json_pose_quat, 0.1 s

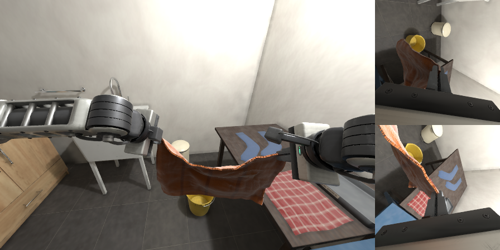R 440 -180 1149, 71 0 -71, 71 0 71, 3. L 441 187 1149, 71 0 -71, 71 0 71, 3. Base. Head 12 28. Camera 129 19 1384, 86 18 -47, 21 -98 0
{"right": {"position": [0.440, -0.180, 1.149], "rotation": [0.270, 0.651, 0.655, 0.272], "gripper": 0.003}, "left": {"position": [0.441, 0.187, 1.149], "rotation": [0.269, 0.654, 0.653, 0.271], "gripper": 0.003}, "base": [0.000, 0.000, 0.000], "head": [0.211, 0.490]}

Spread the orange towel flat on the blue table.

{"right": {"position": [0.440, -0.181, 1.149], "rotation": [0.271, 0.652, 0.654, 0.271], "gripper": 0.000}, "left": {"gripper": 0.005}, "base": [0.003, 0.000, -0.078]}
